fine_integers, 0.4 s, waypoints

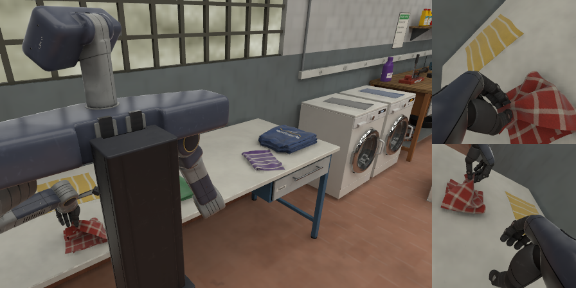R 450 -248 933, 10 14 -98, 58 80 17, 51, tips 15 14 124, 21 80 125, 4 80 125, -12 81 122, -27 82 109. L 459 31 885, 2 0 -100, -99 15 -2, 1, tips 16 -42 123, 21 -57 125, 4 -58 125, -12 -53 121, -28 -54 109. Base. Camera -585 196 1611, 71 -58 -40, -63 -77 0
44987,-24820,93284,9484,29265,2550,5117,1477,1379,12435,2074,7999,12496,437,7992,12537,-1243,8052,12169,-2719,8250,10918,45889,3104,88503,-20353,23740,-266,78,1584,-4159,12253,2072,-5702,12525,436,-5772,12459,-1212,-5300,12144,-2767,-5426,10948,0,0,0

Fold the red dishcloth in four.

44979,-24810,93288,9482,29266,2549,5132,1484,1366,12435,2070,7978,12498,440,7931,12535,-1239,8038,12172,-2715,8225,10915,45903,1139,90563,-20345,23746,-280,0,1672,-4985,11941,2007,-5058,12272,389,-5552,12335,-1212,-5291,12145,-2760,-5421,10949,0,11,0
